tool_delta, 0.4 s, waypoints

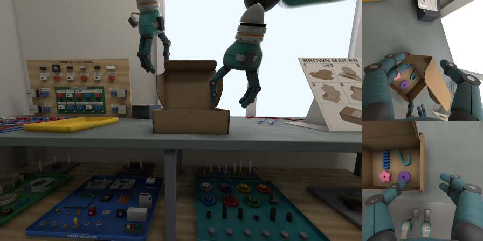R 139 -4 406, -9 89 45, 100 9 2, 72, tips 0 -45 146, 12 44 147, -12 44 147. L -79 -131 504, 6 79 61, 54 -54 65, 71, tips 0 45 145, 12 -43 147, -12 -43 147. Base. Head 2 8. Camera 897, 0 14 99, 100 0 0

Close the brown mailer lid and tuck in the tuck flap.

R539525440500505524501t500500500i500501500m500501500 L511496509500500507501t500500500i500500500m500500500 B500500500 E500500
